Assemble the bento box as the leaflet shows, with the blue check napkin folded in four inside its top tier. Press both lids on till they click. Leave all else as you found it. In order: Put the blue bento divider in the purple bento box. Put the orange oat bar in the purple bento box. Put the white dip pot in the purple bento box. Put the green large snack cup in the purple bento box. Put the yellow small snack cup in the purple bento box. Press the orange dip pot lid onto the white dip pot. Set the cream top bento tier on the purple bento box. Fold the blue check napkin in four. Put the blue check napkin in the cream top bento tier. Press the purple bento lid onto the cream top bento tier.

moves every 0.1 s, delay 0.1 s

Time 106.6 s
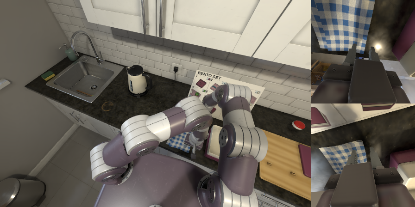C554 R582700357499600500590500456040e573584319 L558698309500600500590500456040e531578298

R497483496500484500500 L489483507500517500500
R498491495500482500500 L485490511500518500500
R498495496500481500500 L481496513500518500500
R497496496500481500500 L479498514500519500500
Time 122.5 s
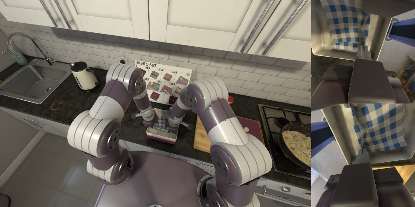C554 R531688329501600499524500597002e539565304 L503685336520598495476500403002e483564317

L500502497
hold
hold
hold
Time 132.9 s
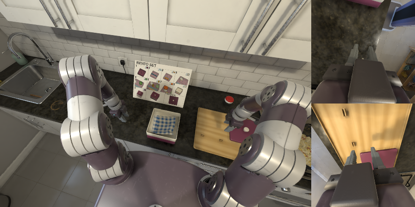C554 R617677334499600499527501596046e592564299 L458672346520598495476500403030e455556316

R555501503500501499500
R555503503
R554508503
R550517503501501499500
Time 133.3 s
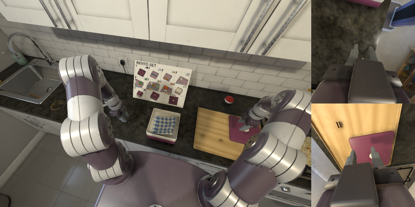C554 R641678336499600499528501596046e604572298 L458672346520598495476500403030e455556316

R544524502
R531526501
R518523500
R507513500
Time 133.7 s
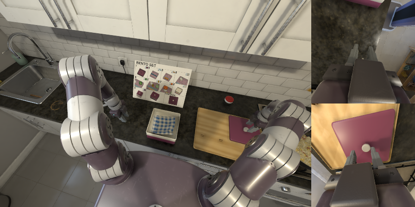C554 R656688337499600500528500596046e614588299 L458672346520598495476500403030e454556316

hold
hold
R499499499
L499500499
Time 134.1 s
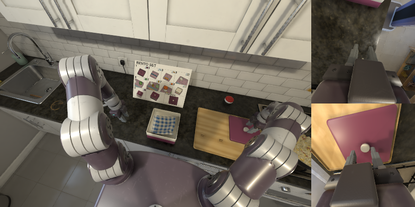C554 R658691337500600500528500596046e616592299 L458672346520598495476500403030e455556316

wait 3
L499499499
hold
R498498499 L498499499
hold
hold
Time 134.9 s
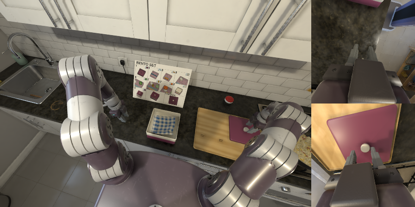C554 R657690337500600500528500596046e615592299 L458672346520598495476500403030e454556316

hold
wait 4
R501507502
R503515505
R502519504499501500500
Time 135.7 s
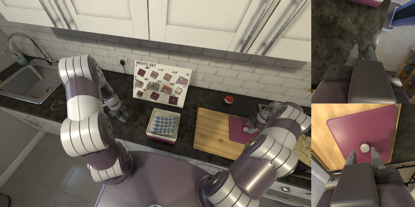C554 R658692337500600500528500596046e616593299 L458672346520598495476500403030e454556316

R501518501
R500512499
R500506499501500499460
R499503499501500499460
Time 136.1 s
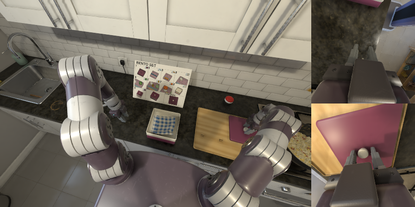C554 R658699338499600499529501596046e616601300 L458672345520598495476500403030e454556316

R499502499500500500460
R499502499500500500490
R499502499500500500490
R499502499500500500490
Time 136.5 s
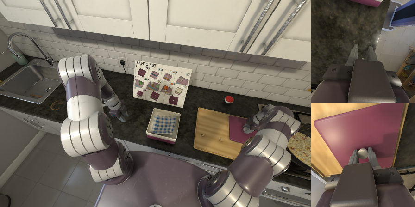C554 R659700339500600500529500596030e617602301 L458672346520598495476500403030e455556317

hold
hold
hold
hold
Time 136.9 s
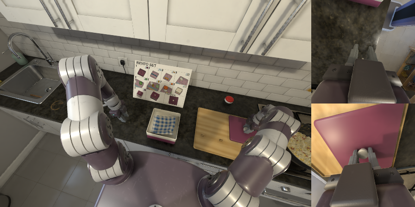C554 R659700339500600500529500596030e617602301 L458672346520598495476500403030e455556317

hold
hold
hold
hold
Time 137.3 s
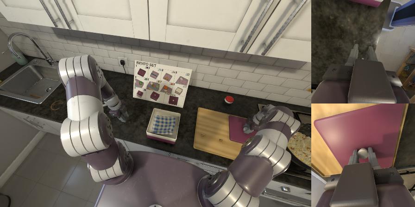C554 R659700339500600500529500596030e617602301 L458672346520598495476500403030e455556317

hold
hold
hold
hold
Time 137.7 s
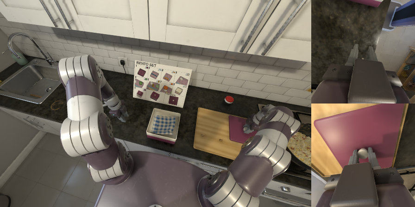C554 R659700339500600500529500596030e617602301 L458672346520598495476500403030e455556317

hold
hold
hold
R497488499
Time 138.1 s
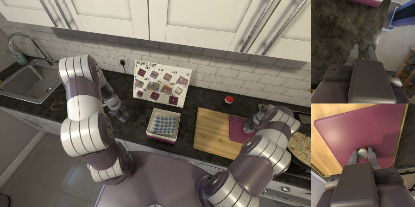C554 R659700339500600500529500596030e617602301 L458672346520598495476500403030e455556317

R496472499
R495455500
R490447499
R479448498
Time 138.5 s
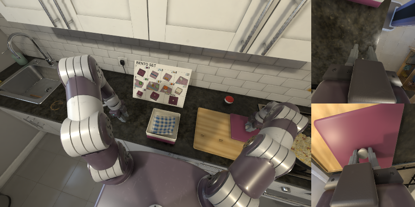C554 R657690338500600500529500596030e615592300 L458672345520598495476500403030e454556316

R468457498
R456471498500499501500
R447485497
R443494497
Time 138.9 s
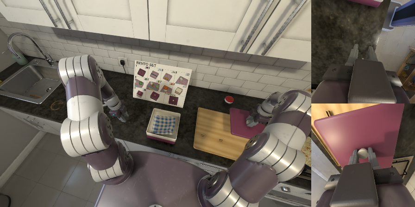C554 R645673338501600500529500596030e606573298 L458672346520598495476500403030e454556316

R443498497499499501500
R442499498
R442500501500499501500
R443500504
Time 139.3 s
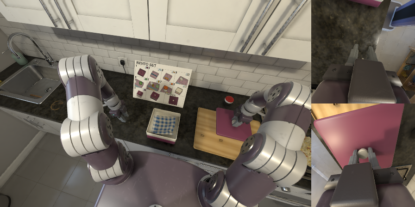C554 R622671337501600499528500596030e594563298 L458672346520598495476500403030e454556316

R443499505
R443499507500499501500
R444500508
R444500510500499501500
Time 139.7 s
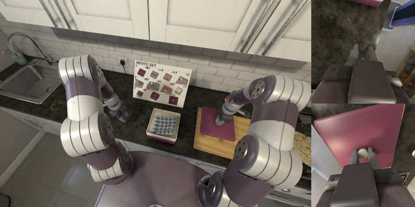C554 R598672340501600500527500596030e581559300 L458672346520598495476500403030e455556316

R444500511
R444500512
R445500512501499501500
R445499513
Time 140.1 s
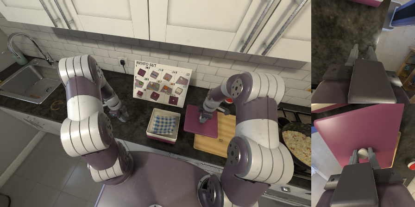C554 R575672345501600499526500596030e567559303 L458672346520598495476500403030e455556316

R444499513500499501500
R445500513
R445500513
R446500513501499501500
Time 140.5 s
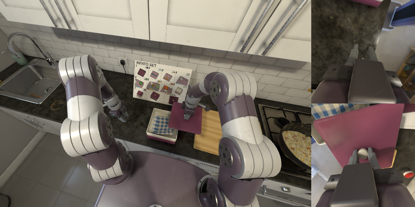C554 R552672350501600499525501597030e554561306 L458672346520598495476500403030e455556316

R448499512
R458499509 L501499499
R470499507
R485499503
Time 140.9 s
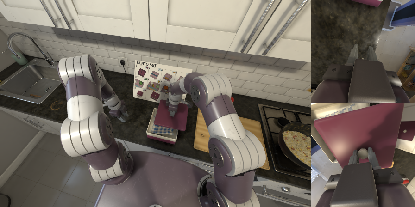C554 R531673356501600500524500597030e543565309 L458672346520598495476500403030e455556316

R495499500500499501500
hold
hold
hold
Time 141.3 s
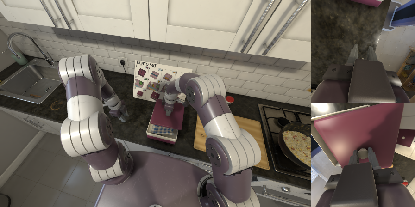C554 R527673357500600499524500597030e541566309 L458672346520598495476500403030e455556316

hold
R501499499
R502499499
R503499499
hold
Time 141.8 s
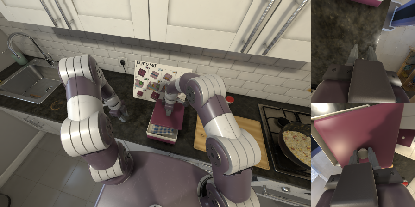C554 R527673357500600499524500597030e541566309 L458672346520598495476500403030e455556316

hold
hold
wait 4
R498500490501501501500
R494500481502501501500
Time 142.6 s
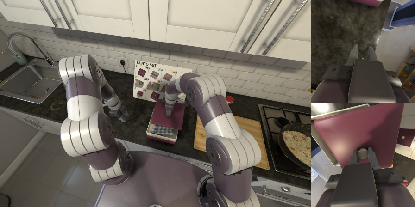C554 R527673357500600500524500597030e541566309 L458672346520598495476500403030e455556316

R489500473503501501500
R487501468503501501500
R489504472502501502500
R493506480
